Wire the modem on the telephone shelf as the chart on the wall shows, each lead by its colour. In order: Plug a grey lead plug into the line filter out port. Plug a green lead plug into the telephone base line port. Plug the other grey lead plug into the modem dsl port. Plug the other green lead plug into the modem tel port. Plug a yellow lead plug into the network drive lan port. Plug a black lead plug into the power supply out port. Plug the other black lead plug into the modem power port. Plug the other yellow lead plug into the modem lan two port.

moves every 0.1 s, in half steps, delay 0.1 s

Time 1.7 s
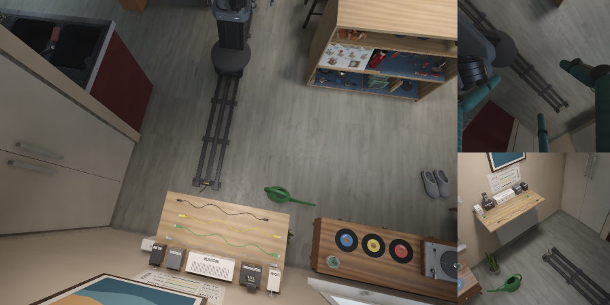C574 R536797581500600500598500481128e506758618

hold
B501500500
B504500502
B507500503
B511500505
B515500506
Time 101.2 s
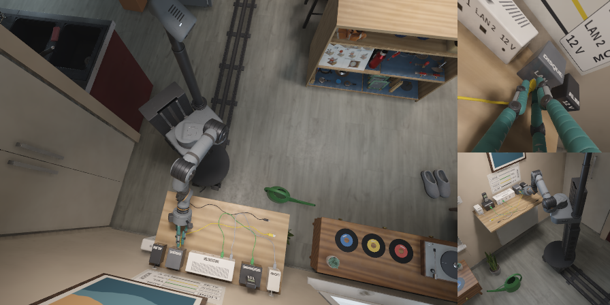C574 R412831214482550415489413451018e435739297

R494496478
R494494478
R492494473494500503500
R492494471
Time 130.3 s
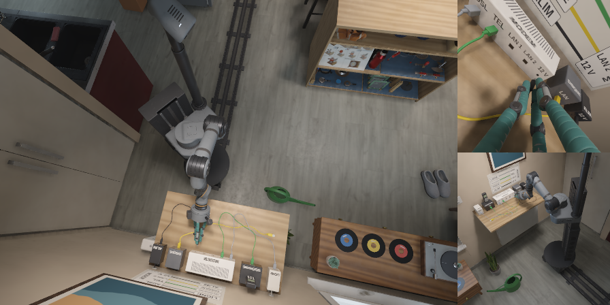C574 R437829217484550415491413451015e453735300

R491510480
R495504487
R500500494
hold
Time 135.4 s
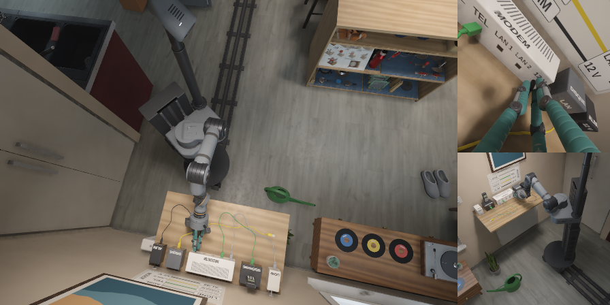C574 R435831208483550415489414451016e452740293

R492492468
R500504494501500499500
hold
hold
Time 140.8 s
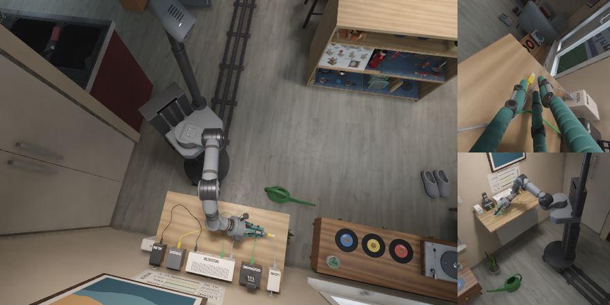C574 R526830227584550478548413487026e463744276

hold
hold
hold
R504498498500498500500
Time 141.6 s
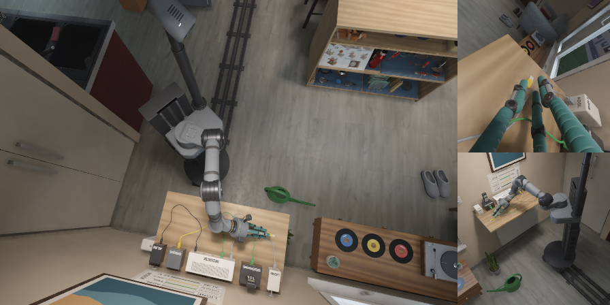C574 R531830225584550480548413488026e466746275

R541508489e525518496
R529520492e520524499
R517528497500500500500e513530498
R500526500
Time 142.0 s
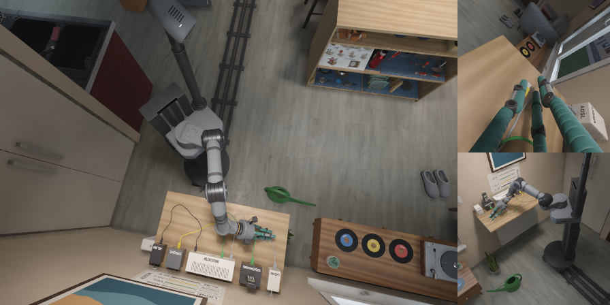C574 R538833223584550481548413488026e471749274

R489522503
R483512503
R483506503
R489502503
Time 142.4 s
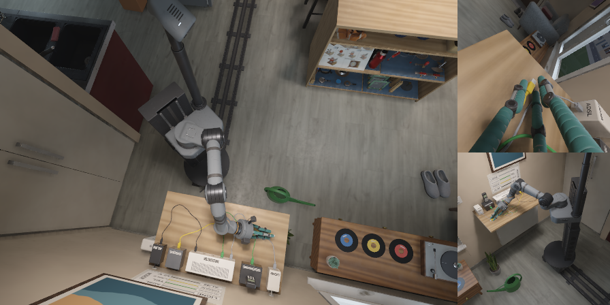C574 R536837224585550480548413488026e470753273

R493502502501500501474
R494504500
R497506500
hold
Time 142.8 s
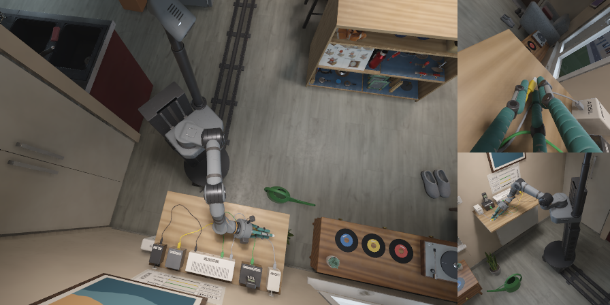C574 R535837224584550481548413488020e469753273

hold
hold
hold
hold
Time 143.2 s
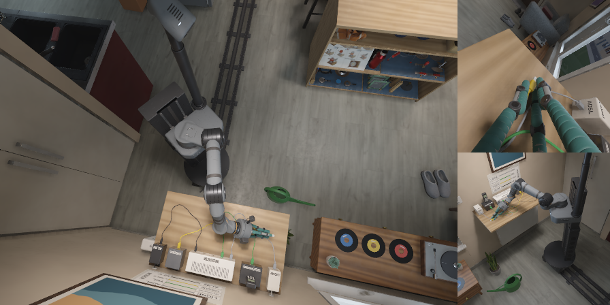C574 R535837224584550481548413488018e469753273

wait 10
R500494503
R500486511500502500500
R501472525500506500500
R500462538500512500500
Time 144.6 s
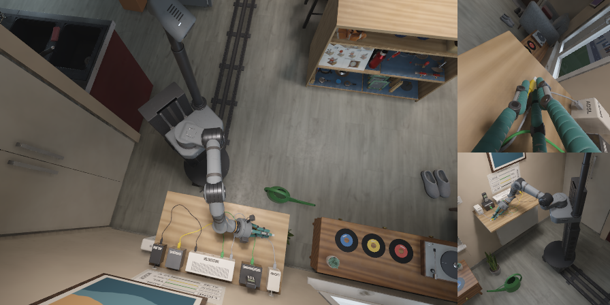C574 R534835226584550480548413487018e469751274

R496454557497518500500
R491450571497524500500
R484448578500530500500
R477446580503534500500
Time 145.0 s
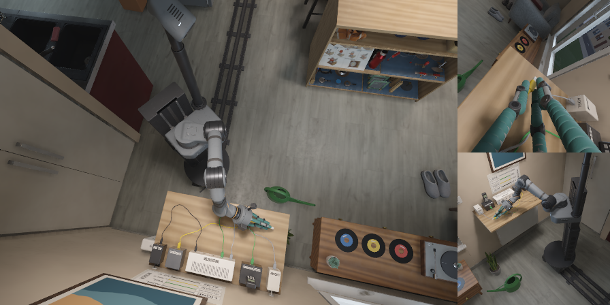C574 R533825238580549465546413481018e471739288

R470446573501536501500e506432616
R464446565500536500500e502440617
R456446558500536500500e500440605
R451444550500538500500e499442603
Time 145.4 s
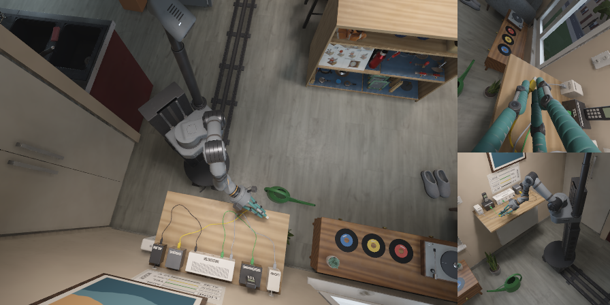C574 R525814254568550446539413469018e472724313

R447444541500538500500
R444444536500538500500
R437444529500540500500e488456609
R433446522500540500500e482464607
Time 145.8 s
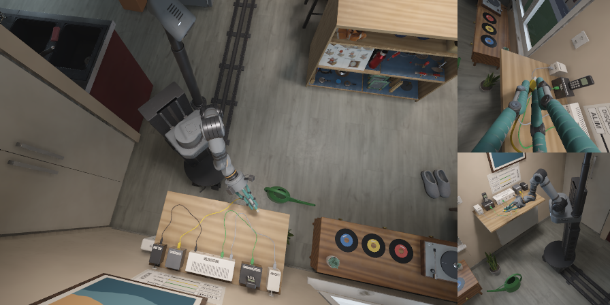C574 R513802262550550429529413460018e471712334

R428446518500538500500e481466590
R422448509500540500500e482470577
R416456498500540500500e482476563
R411462493500540500500e486482544
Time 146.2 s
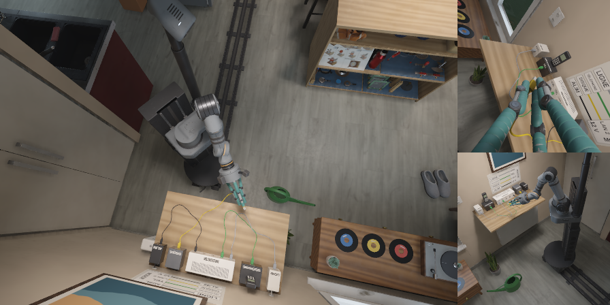C574 R497791266529550418517413453018e466705354

R403472480499538501500
R400484466499538501500
R401504451500534500500
R408518440500530500500
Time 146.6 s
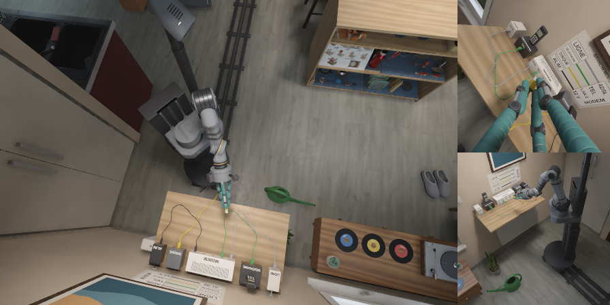C574 R477786261506550413504413450018e464702359

R417534433500524500500
R430548431499520501500
R444560428497516500500
R458568428499512499500
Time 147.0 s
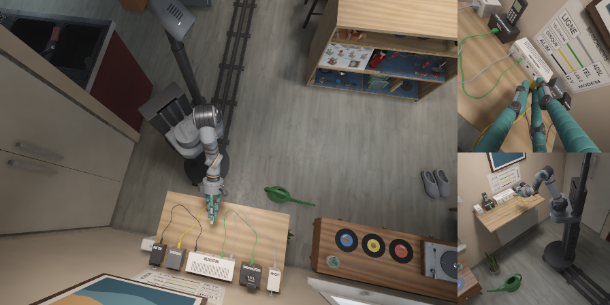C574 R460795247491550414495413450018e464706344

R467574427500510500500
R474576429500508500500
R480576431
R483574434499502499500
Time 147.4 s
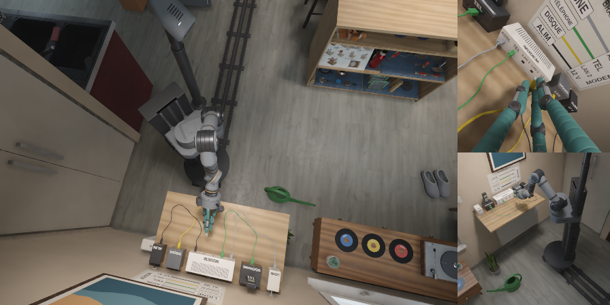C574 R453811232485550415492414450018e464719322

R486566442499502499500
R487558449
R490548455
R492540459
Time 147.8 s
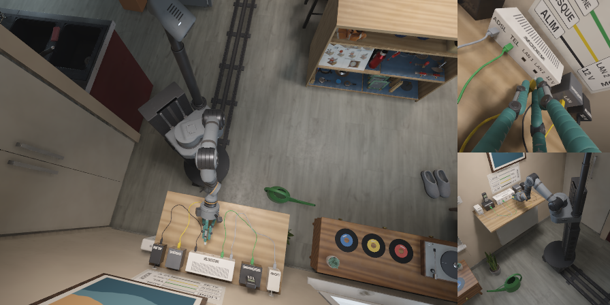C574 R449825220483550415491413451018e462732308

R493528463
R495520468
R498510476
R498504484
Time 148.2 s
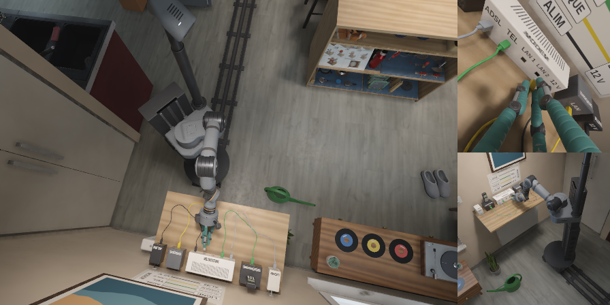C574 R448831213484550415491413451018e461740301

R498500493
hold
hold
hold
hold
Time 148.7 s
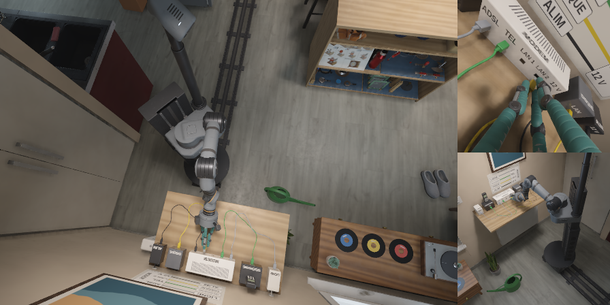C574 R448831211484550415491413451018e461740299

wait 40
R501500496
R500500492501502499500
R498500490
R498498490
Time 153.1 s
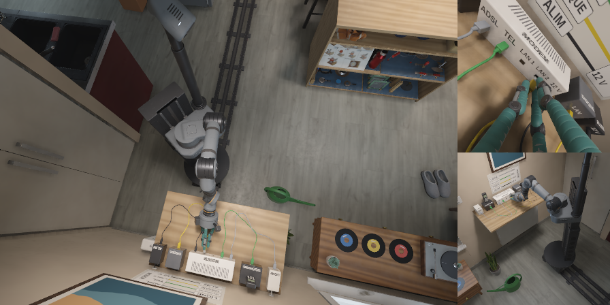C574 R448831210484550415490414451018e461741299

R498500493
R498500493
R498500490
R498500490
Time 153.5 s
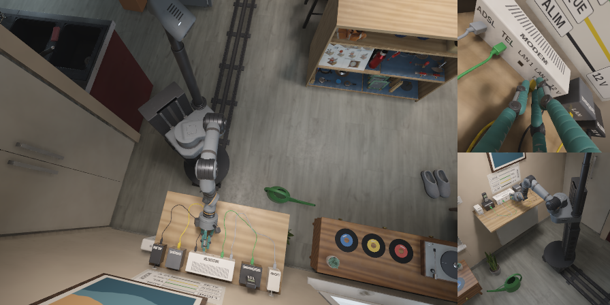C574 R447831209484551415490414451018e461741298

R498498487499500501500
R497498486
R497498483
R495498485
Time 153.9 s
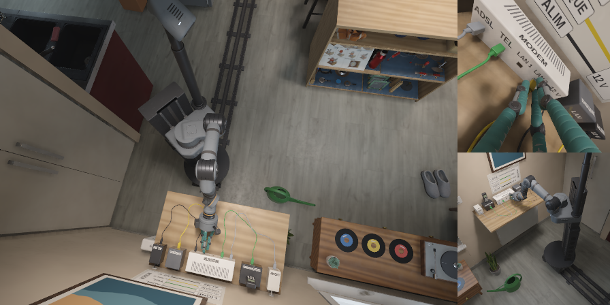C574 R447831207483551415490414450018e461741297

R495496482
R495496479496500502500
R494496478
R494496478
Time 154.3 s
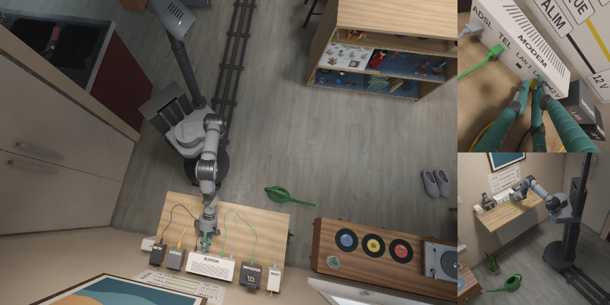C574 R447831206483551415490414450018e461741296

R495494479494500500500
R494494475
R492492471493500502500
R500504494500500500500
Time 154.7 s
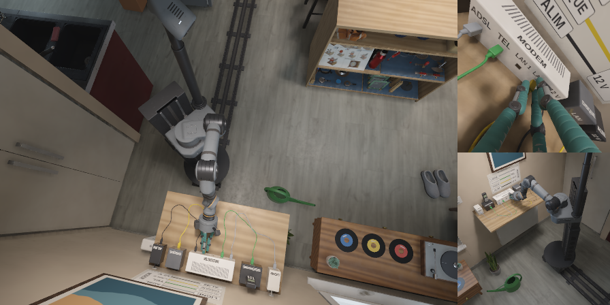C574 R447831206483551416490414450018e461742296

hold
hold
hold
hold
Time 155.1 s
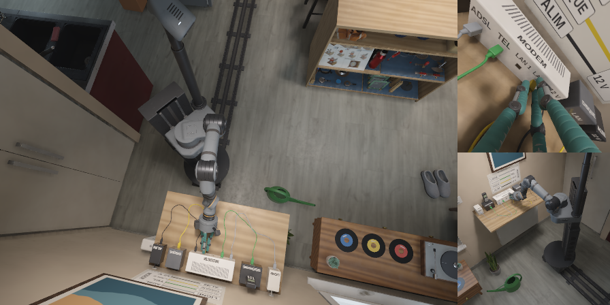C574 R447831206483551416490414450018e461741296

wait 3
R500504500
R502504504
hold
hold
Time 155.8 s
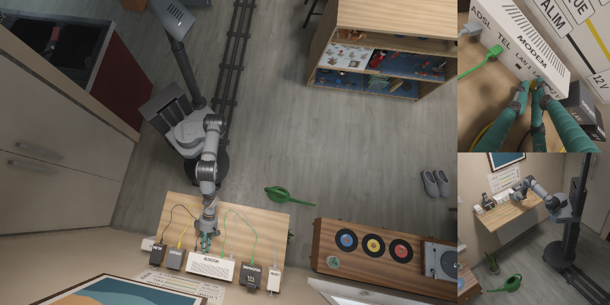C574 R447831206483550415490414451018e461741296

hold
hold
R500502503503500500510
R501502501503500500508
hold
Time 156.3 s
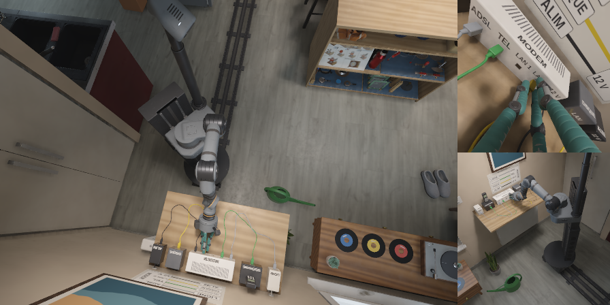C574 R447831206483551415490414450019e461741296

R499500499
hold
hold
hold
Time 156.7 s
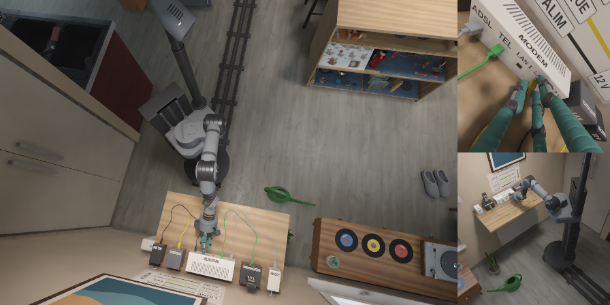C574 R447831206483551416490414450026e461741296

hold
R500494503
R502486507
R507472513
R510462518500500500540
R516448524500500500540
